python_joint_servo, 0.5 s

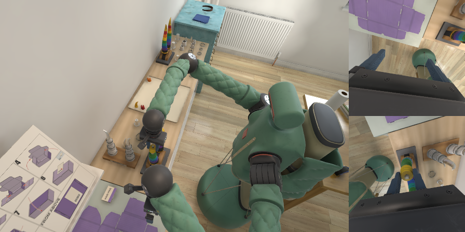R joints 111 3 -85 90 -69 95 1, 632 267 274, 0 0 -100, 100 -5 0, 32. L joints 143 78 -109 113 113 -116 38, 544 524 349, 0 0 -100, 0 -100 0, 110. Torso joints 459. Base. Camera 502 733 1102, 7 -63 -77, -97 -23 10
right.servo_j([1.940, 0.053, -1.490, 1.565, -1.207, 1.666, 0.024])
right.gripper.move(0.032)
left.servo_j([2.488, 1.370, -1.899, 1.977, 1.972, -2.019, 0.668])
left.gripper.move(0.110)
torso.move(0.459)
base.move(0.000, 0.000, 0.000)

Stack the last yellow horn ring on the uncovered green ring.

right.servo_j([1.934, 0.053, -1.494, 1.568, -1.213, 1.659, 0.028])
right.gripper.move(0.022)
left.servo_j([2.488, 1.371, -1.899, 1.977, 1.972, -2.019, 0.667])
